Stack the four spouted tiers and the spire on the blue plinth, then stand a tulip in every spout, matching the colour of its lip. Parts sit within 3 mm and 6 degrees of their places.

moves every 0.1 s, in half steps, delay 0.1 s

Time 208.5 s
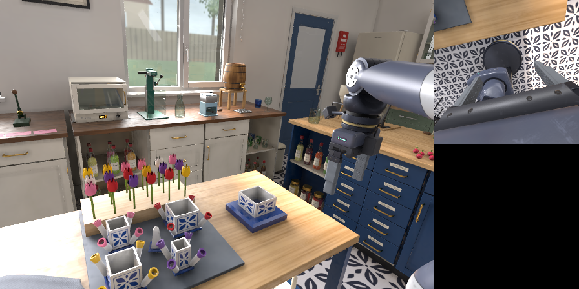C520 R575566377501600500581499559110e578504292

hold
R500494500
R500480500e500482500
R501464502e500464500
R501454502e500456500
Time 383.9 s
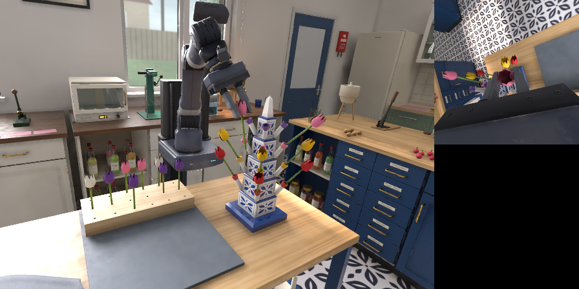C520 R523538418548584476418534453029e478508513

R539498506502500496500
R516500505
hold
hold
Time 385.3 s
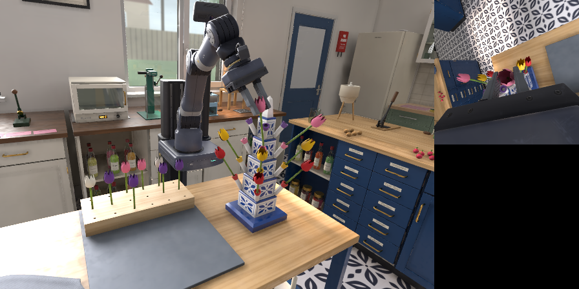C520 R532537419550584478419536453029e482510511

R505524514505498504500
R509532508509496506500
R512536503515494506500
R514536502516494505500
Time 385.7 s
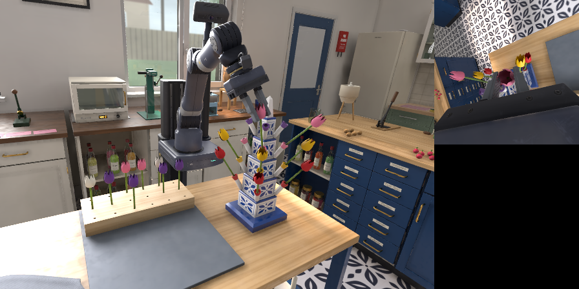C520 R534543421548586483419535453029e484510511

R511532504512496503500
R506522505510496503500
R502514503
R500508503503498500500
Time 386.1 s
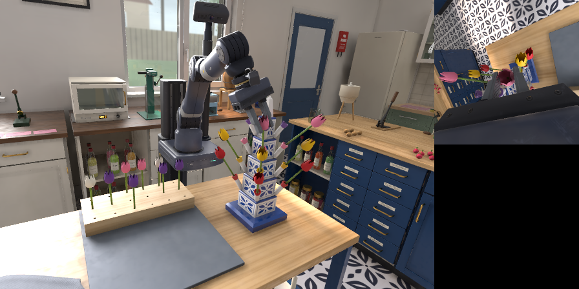C520 R537550422545589493420537454029e486517505

hold
hold
hold
R498498501500500500523
hold
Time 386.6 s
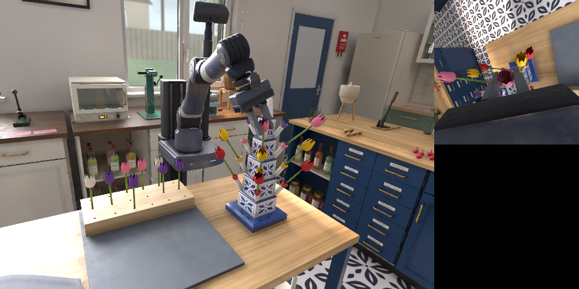C520 R537551422545589495420538453029e487518504

hold
hold
hold
hold
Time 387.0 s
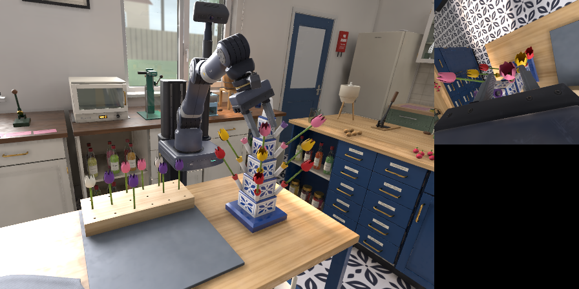C520 R537551422545589495420538453052e487518504

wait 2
R486480505
R474462509
R468450511498500501500
R472452513
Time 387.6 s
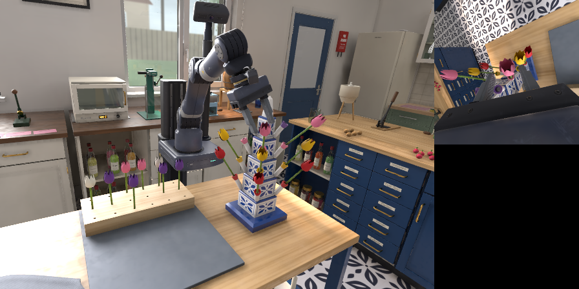C520 R534547422545589495420538453052e486517504

R496460521492498506500
R524466529484494512496
R564472535476488518500
R591480532470484523500
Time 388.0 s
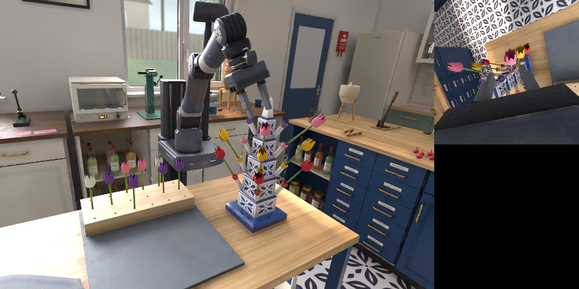C520 R534538426541591490419531449050e486513509

R610488530466484521500
R612492529463484518500
R610492533462482519500
R610492537460484520500
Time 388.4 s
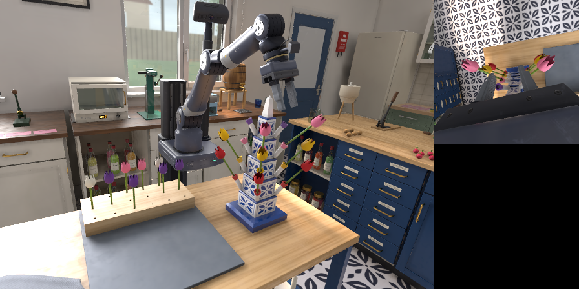C520 R556536432529591471423504436048e498510518

R603498530460486517500
R590508523463486518500
R557518510474490515500
R530522503484494509500
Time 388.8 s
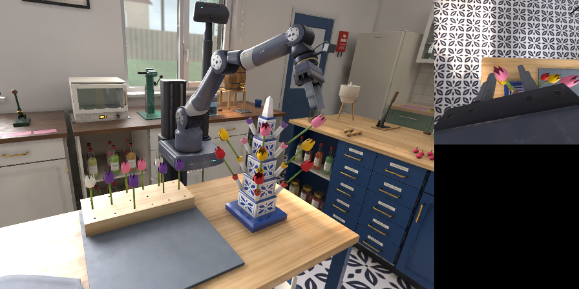C520 R579536439521583449433474431048e509510527

R509512498492498503500
hold
hold
hold
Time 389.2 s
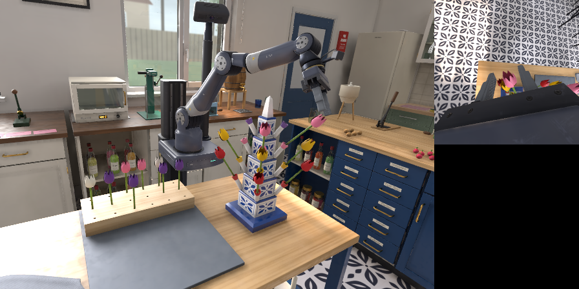C520 R584539439518580443436465431048e512510528

hold
hold
R496498501
hold
R496498501
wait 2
R493510498
R491524494
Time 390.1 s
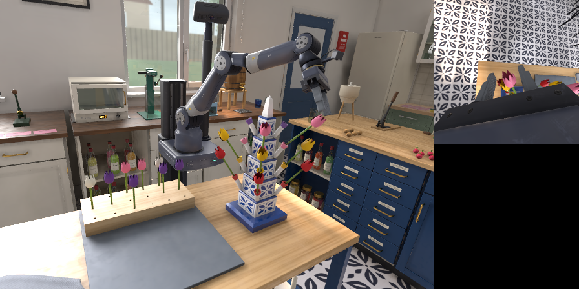C520 R583539439518580443436466431048e511510528

R487538492
R484542492
R485536494
R489526496
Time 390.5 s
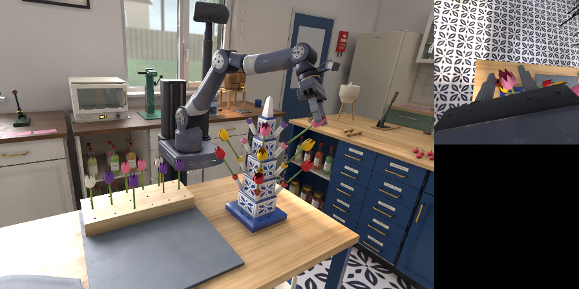C520 R581548437518580443436466431048e509509529

R493512498
hold
R497498502
R497498502500500500480
hold
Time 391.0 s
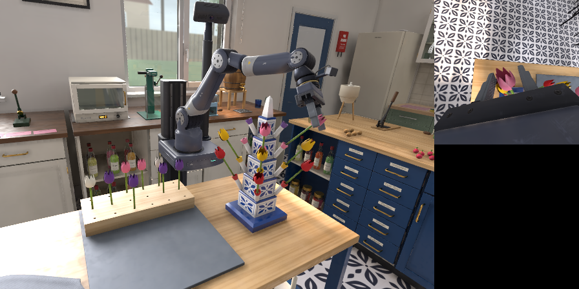C520 R580550436518580443436466431048e509508529

hold
hold
hold
hold
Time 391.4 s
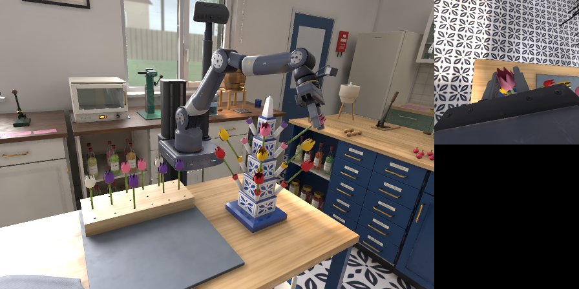C520 R580550436518580443436466431029e509508529

R490488507494498489500
R484478515487496480500
R477476520486494478500
R478486517488496481500
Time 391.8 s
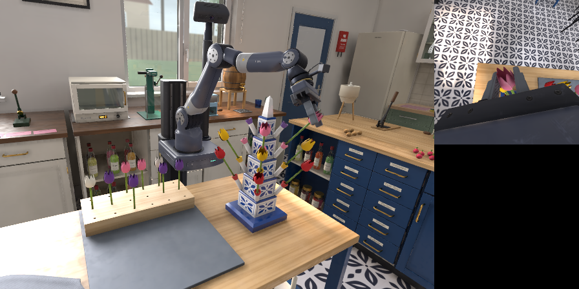C520 R578547438527574439434467432029e504504533

R482498509493498488500
R486508505
R488516504
R488514504
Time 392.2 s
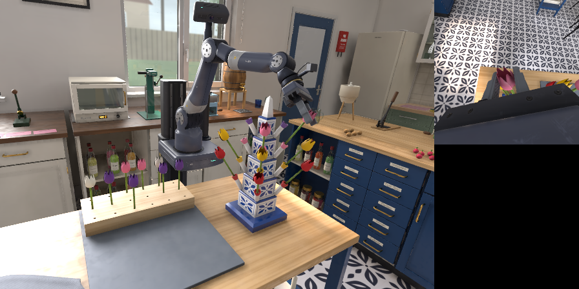C520 R575548440533570436433469432029e497499538

R490510503
R491508502
hold
hold
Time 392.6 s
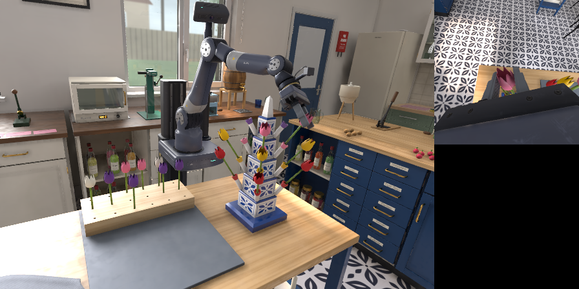C520 R574551440533570436433469432029e496498539

hold
hold
R498500501
hold
hold
hold
R498498501500500500523
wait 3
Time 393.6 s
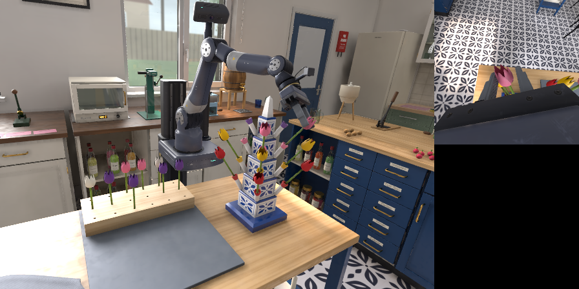C520 R574551440533570436433469432043e496498538

hold
hold
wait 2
R500480507
R505460514
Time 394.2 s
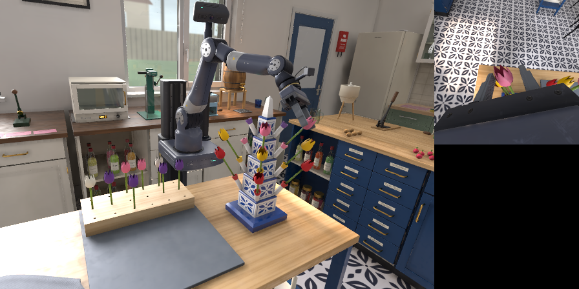C520 R574551440533570436433469432052e496498538

R508448521
R505450524502500499500
R486462535506504498500
R463480550512508496500
